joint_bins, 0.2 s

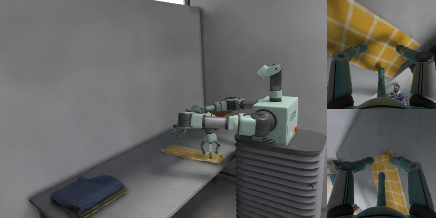R joints 85 16 -91 65 -111 50 4, 718 21 867, 48 49 -73, -64 -37 -67, 43, tips 0 -29 147, 25 15 147, -25 15 147. L joints 97 28 -107 122 -119 89 -52, 394 92 812, 0 0 -100, -49 -87 0, 75, tips 0 46 147, 40 -23 147, -39 -23 146. Torso joints 269. Base. Camera -322 1380 1492, 63 -74 -24, -77 -63 -8

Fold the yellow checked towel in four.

128 128 128 128 128 128 128 76 128 128 128 128 128 128 128 128 128 125 127 126 127 125 126 129 136 128 128 128 128 128 128 128 128 128 128 128 128 128
